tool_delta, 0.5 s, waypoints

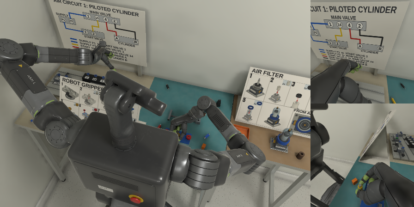R 98 1070 662, -18 80 -58, -96 -1 29, 3, tips 17 34 124, 16 57 125, 7 45 63, -10 42 56, -22 41 51. L -212 888 996, 57 81 13, 22 0 -98, 96, tips 15 12 123, 21 -106 124, 4 -106 125, -13 -107 122, -28 -104 102. Base. Camera 1159, 0 77 64, 100 0 0

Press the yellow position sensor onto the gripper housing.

R502500497500500500497t498507498i501493498m500500501r500500500l501499500 L500500500500500500500 B500500500
